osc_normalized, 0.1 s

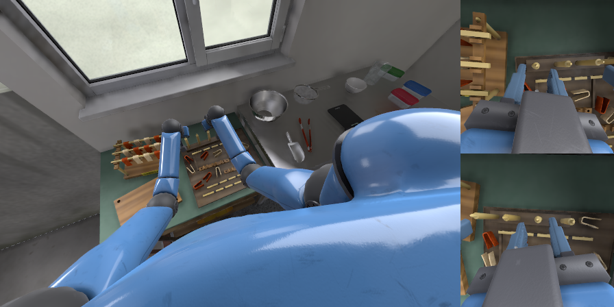R 683 -134 183, 47 11 -88, 24 -97 0, 39. L 681 17 182, 47 -10 -88, -21 -98 0, 39. Base. Camera 92 -26 884, 47 -19 -86, -38 -92 0

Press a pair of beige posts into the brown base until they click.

[0.000, 0.000, -0.055, 0.000, 0.000, 0.000, 0.16, 0.000, 0.000, -0.058, 0.000, 0.000, 0.000, 0.16, 0.000, 0.000, 0.000]
